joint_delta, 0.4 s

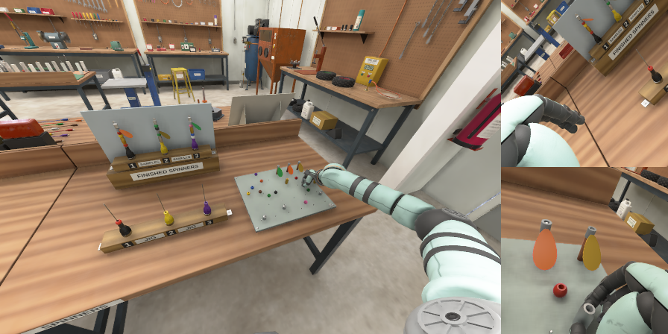R joints 34 70 -37 78 63 -43 84, 588 -479 6, 27 32 -91, 76 -65 -1, 3, tips 15 27 90, 15 49 92, 6 37 55. L joints -35 84 80 132 130 -105 64, 308 400 318, 0 0 -100, -100 0 0, 81, tips 13 10 103, 18 -89 104, 3 -90 105. Torso joints 228. Base. Head -20 32. Camera 152 -31 551, 72 -29 -63, -34 -94 5

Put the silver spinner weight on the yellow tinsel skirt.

R519555509571551443528497t500505498i501494497m500501498 L500500502499501499500500 B500500500
